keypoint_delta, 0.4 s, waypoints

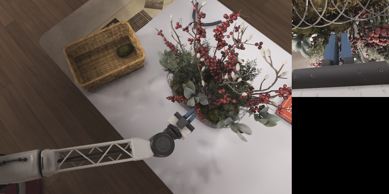R 143 936 254, 72 10 69, -69 0 72, 8. Camera 1124, -5 94 33, 100 5 0

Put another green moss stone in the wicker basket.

R508464481494501506505501494
